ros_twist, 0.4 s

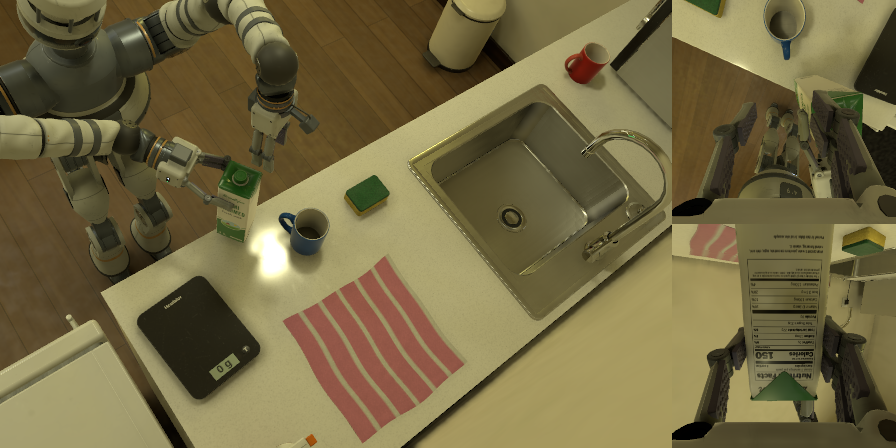R 429 120 189, 80 57 -18, -58 82 0, 65. L 433 205 277, 9 0 -100, 42 -91 4, 58. Camera 912 -219 1284, -25 38 -89, 59 79 18

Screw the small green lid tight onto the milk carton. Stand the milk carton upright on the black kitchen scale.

right_twist: {linear: {x: 0.104, y: -0.135, z: 0.028}, angular: {x: 0.01, y: -0.01, z: -0.04}}
right_gripper: {position: 0.060}
left_twist: {linear: {x: -0.010, y: 0.106, z: 0.010}, angular: {x: 0.02, y: -0.09, z: 0.00}}
left_gripper: {position: 0.059}
